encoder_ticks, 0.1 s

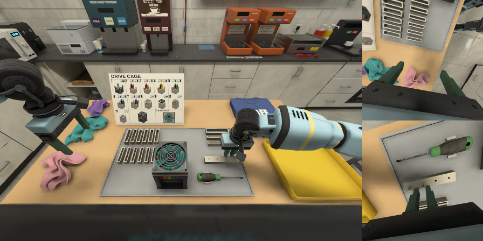R joints 88 48 -94 114 -105 81 -112, 400 -212 80, 1 0 -100, 1 100 0, 17. L joints 137 70 -121 122 -79 86 -42, 366 347 244, 0 1 -100, -100 1 0, 93. Torso joints 500. Base. Head 0 46. Camera 117 0 586, 69 0 -72, 0 -100 0
3050,2599,979,3350,856,2964,772,17,3604,2843,669,3436,1144,3030,1571,93,500,0,0,2048,2049,2572

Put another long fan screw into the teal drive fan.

3046,2598,977,3348,852,2961,773,17,3604,2843,669,3436,1144,3030,1571,93,500,0,0,2048,2050,2571
